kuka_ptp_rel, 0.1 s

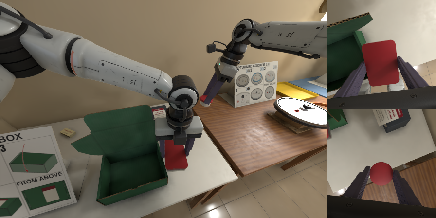R joints 115 26 -117 60 -53 81 129, 595 -180 239, 4 21 -98, 98 -20 0, 57. L joints 115 7 -110 103 -68 69 -85, 362 -28 144, 0 -1 -100, 12 -99 1, 76. Torso joints 390. Base. Head 3 40. Camera 155 4 529, 76 4 -64, 5 -100 0

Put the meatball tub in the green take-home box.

R: PTP_REL {A1 0.01, A2 0.09, A3 -0.01, A4 0.10, A5 -0.01, A6 -0.04, A7 0.00}
R: GRIP(47.0)
L: PTP_REL {A1 1.18, A2 3.73, A3 -0.77, A4 3.90, A5 -0.68, A6 0.03, A7 1.43}
L: GRIP(66.2)
